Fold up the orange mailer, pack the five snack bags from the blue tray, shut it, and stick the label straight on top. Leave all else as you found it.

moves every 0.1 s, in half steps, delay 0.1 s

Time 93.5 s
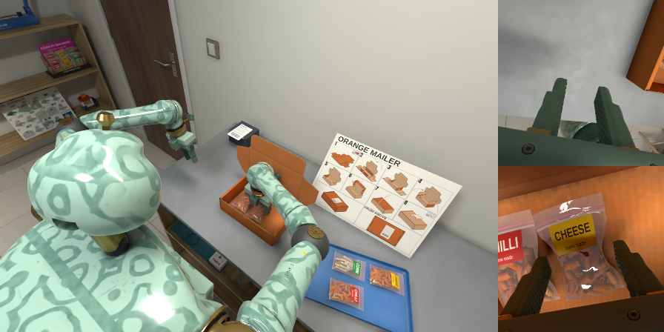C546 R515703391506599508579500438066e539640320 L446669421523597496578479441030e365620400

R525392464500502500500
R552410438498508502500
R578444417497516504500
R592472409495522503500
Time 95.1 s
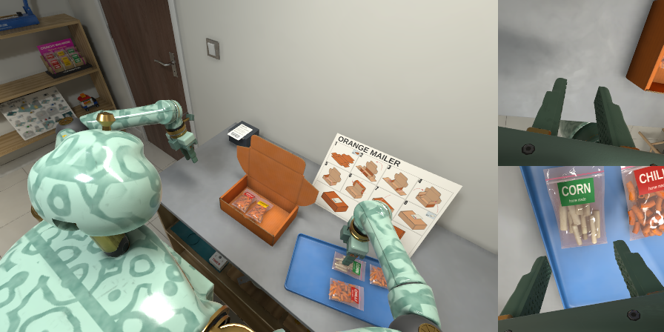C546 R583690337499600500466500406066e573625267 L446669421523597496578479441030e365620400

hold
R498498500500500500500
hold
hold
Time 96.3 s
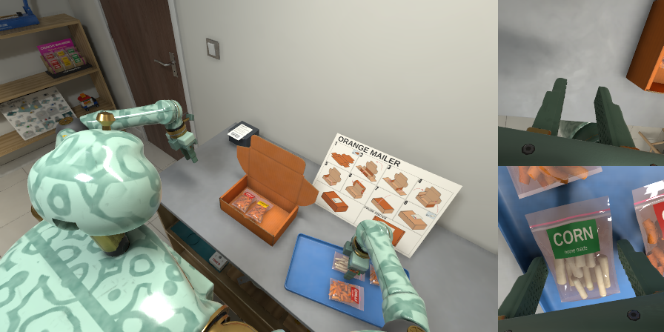C546 R589708334500600500461500408073e572633267 L446669421523597496578479441030e365620400

hold
hold
R498498498500502500470
hold
hold
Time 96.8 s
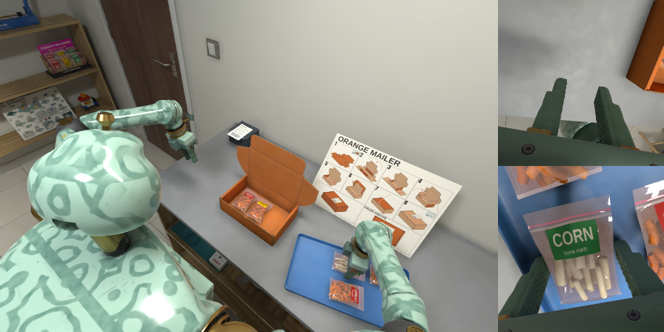C546 R589708334500600500461500408053e572633267 L446669421523597496578479441030e365620400

R500498500500500500497
hold
hold
hold
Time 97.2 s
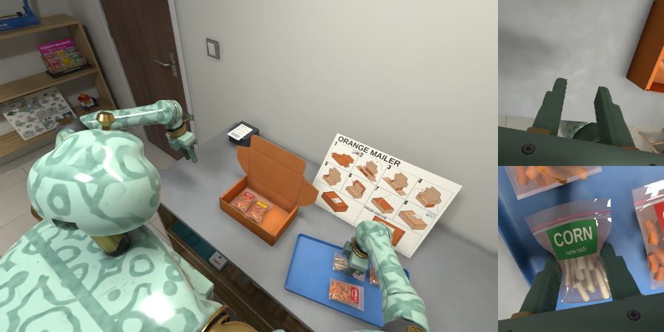C546 R589708334500600500461500408041e572633267 L446669421523597496578479441030e365620400

hold
R500496500
R500488500
R500468500
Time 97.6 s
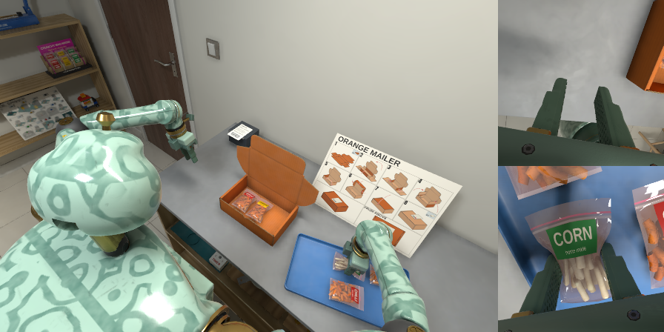C546 R589708334500600500461500408041e572633267 L446669421523597496578479441030e365620400

R498442498
R498424498
R500416500
R500434500
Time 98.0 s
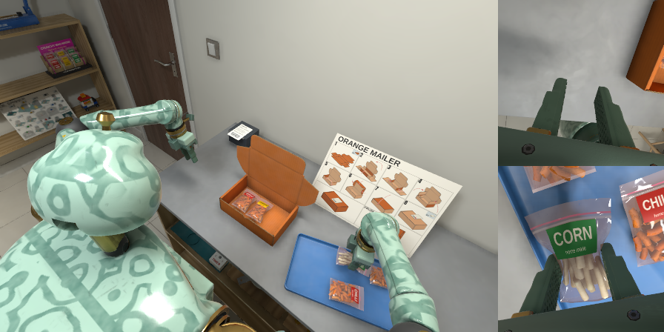C546 R589695334500600501461501408041e572629265 L446669421523597496578479441030e365620400

R500468498
R500492498
hold
hold
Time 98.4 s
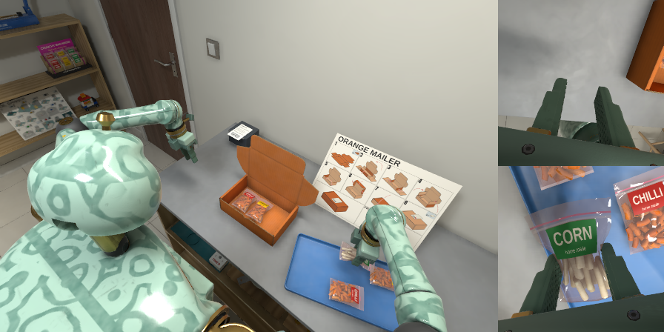C546 R589689334500600501461500408041e573625264 L446669421523597496578479441030e365620400

hold
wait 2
R469490513500478500500
R434480529500454498500
R402472545500436498500
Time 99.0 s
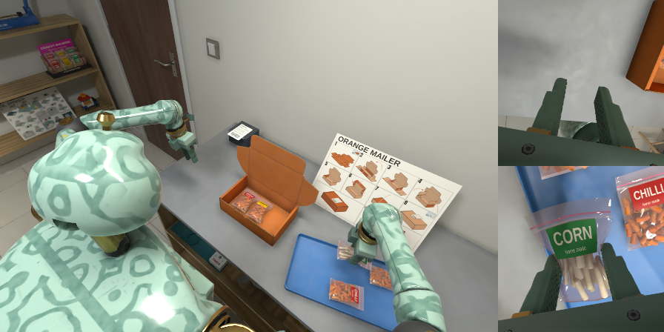C546 R585688336500600501471500404041e573625265 L446669421523597496578479441030e365620400

R386470557502426498500
R376474565503422494500
R378480569505424493500
R382490578505428493500
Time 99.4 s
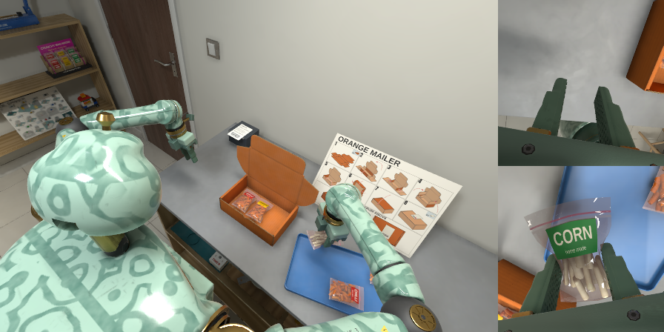C546 R561683349503600502523502403041e572624274 L446669421523597496578479441030e365620400

R389496587503430494500
R393504594503432492500
R399516596503438492500
R419550587503456494500
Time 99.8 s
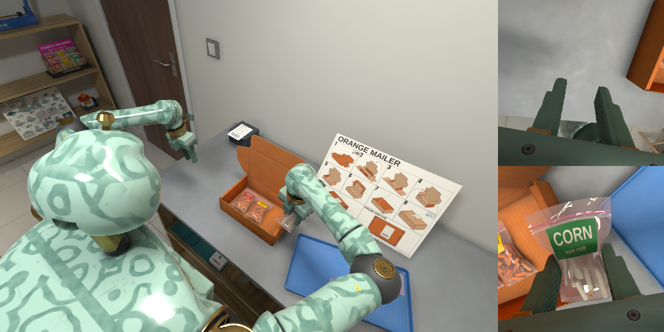C546 R538683368506600507568501427041e564625295 L446669421523597496578479441030e365620400

R440582572502478498500
R467598545502492500500
R489596518
R502572502
